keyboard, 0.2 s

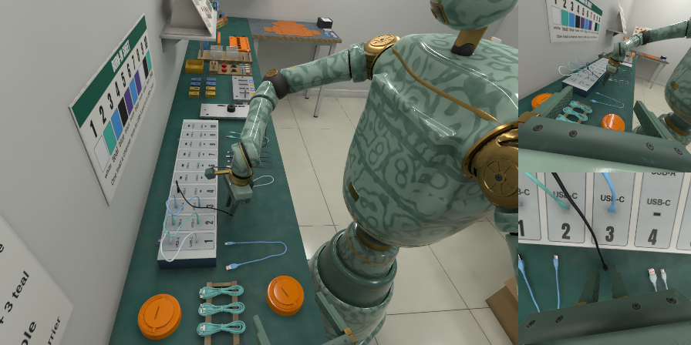R -31 669 583, -18 98 -2, -38 -5 92, 19. L 96 490 199, -36 21 91, 93 1 37, 110. Base. Camera 717, 6 66 75, 100 -9 0

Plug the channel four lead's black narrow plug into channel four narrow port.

R> a3 f18 q1
